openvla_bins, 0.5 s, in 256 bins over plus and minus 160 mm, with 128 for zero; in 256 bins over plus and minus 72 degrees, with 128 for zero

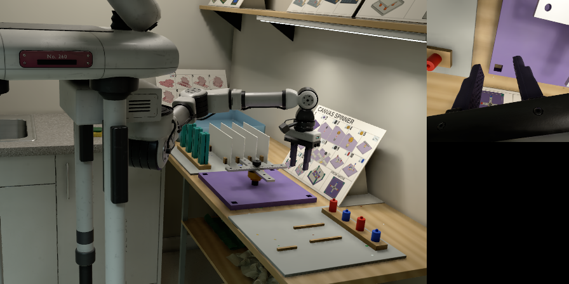R 284 75 1665, -7 96 27, -71 -24 66, 40. Base. Camera 644, 6 -96 -27

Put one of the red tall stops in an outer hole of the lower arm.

193 169 77 128 119 125 92 128 128 128
